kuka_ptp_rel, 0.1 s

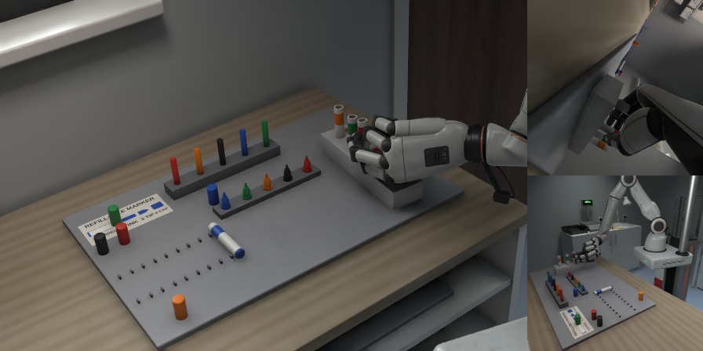R joints 18 30 130 -47 -92 -38, 634 75 91, 95 26 -15, -26 96 0, 12, tips 21 49 177, 34 82 178, 9 82 179, -14 58 86, -31 58 77. Torso joints 510. Base. Camera -476 557 858, 80 -20 -56, -30 -95 -9

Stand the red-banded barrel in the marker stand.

GRIP(10.1)
SET_thumb({thumb_x -0.5, thumb_y -3.0, thumb_z 0.5})
SET_index({index_x 0.3, index_y 2.3, index_z 0.8})
SET_middle({middle_x 0.1, middle_y 2.2, middle_z 0.7})
